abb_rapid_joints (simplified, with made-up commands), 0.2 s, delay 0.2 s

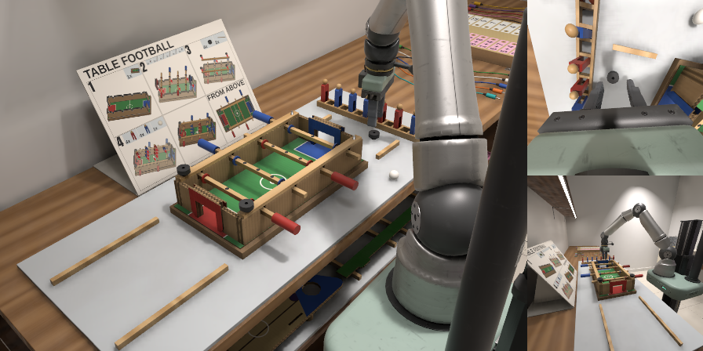R joints 47 34 0 95 0 51 -62, 415 -398 73, 0 0 -100, -26 97 0, 42. Torso joints 430. Base. Camera -189 637 715, 57 -59 -57, -74 -67 -4
MoveAbsJ [46.8,34.0,0.2,95.2,-0.3,50.7,-61.5], v10, fine, tool0;
g_MoveTo 42.1;
Set_torso [430.1];
Set_base [0.0,0.0,0.0];

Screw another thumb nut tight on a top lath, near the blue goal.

MoveAbsJ [46.8,34.8,0.3,93.9,-0.3,51.2,-61.5], v30, fine, tool0;
Set_base [0.0,-0.1,0.0];
